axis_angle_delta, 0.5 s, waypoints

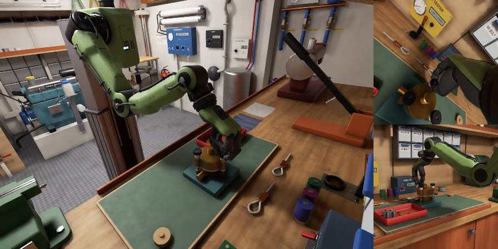R 665 -293 1022, -3 -11 -99, 97 -22 0, 14, tips 13 30 124, 24 60 125, 5 60 125, -10 43 56. Camera 772 -700 1347, -41 77 -48, 90 44 -6

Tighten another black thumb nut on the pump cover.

position: 0.1 0.1 0.0; rotation: 0.53 -0.17 -0.83 3.5; gripper: 0.0; thumb: 0.9 3.5 -1.6; index: -0.3 -1.5 -0.7; middle: 0.0 -1.5 -0.8; ring: 0.0 0.0 0.0
